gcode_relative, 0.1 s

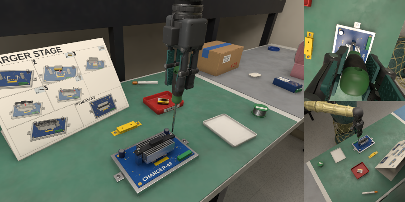R 722 -76 243, 0 1 -100, -99 -16 0, 31. Base. Camera 341 163 440, 79 -34 -51, -38 -92 3

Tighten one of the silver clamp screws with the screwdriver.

G91 G1 X0.6 Y0.2 Z0.5 A0.0 B-0.1 C11.7 S22.2
